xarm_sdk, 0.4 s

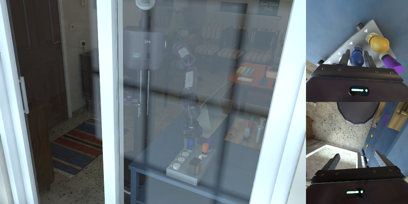R 375 -42 126, 0 0 -100, 0 100 0, 110. L 622 346 78, -1 0 -100, -37 93 1, 44. Base. Camera 2043 239 961, -91 -7 -40, -9 99 3
right.set_servo_cartesian([374.9, -42.4, 125.7, -179.9, -0.2, -180.0])
right.set_gripper_position(850)
left.set_servo_cartesian([622.0, 345.9, 78.0, 179.7, -0.3, -158.1])
left.set_gripper_position(338)
base.move(0.0, 0.0, 0.0)

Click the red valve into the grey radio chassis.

right.set_servo_cartesian([372.5, -42.7, 126.7, -179.9, -0.1, -180.0])
left.set_servo_cartesian([620.8, 345.1, 80.5, 179.7, -0.2, -158.1])
